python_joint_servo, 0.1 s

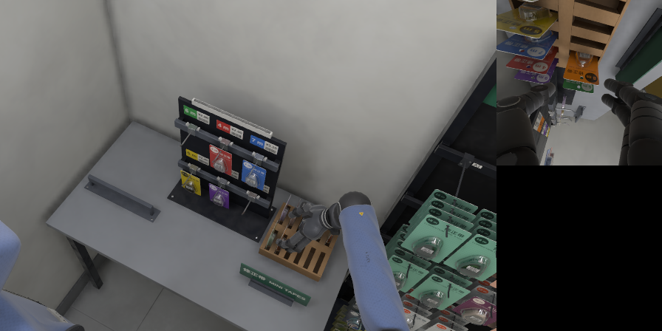R joints 108 61 -123 95 -53 34 -60, 760 -395 166, -2 54 -84, -99 -15 -7, 86, tips 0 -55 177, 15 54 178, -15 54 178. Torso joints 630. Base. Camera 31 -492 1533, 53 20 -82, 45 -89 8
arm.servo_j([1.880, 1.068, -2.143, 1.660, -0.927, 0.590, -1.054])
arm.gripper.move(0.086)
arm.move_thumb(0.000, -0.055, 0.177)
arm.move_index(0.015, 0.054, 0.178)
arm.move_middle(-0.015, 0.054, 0.178)
torso.move(0.630)
base.move(0.000, 0.000, 0.000)

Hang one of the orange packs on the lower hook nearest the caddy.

arm.servo_j([1.849, 1.066, -2.141, 1.654, -0.905, 0.576, -1.059])
arm.gripper.move(0.087)
arm.move_middle(-0.015, 0.053, 0.178)
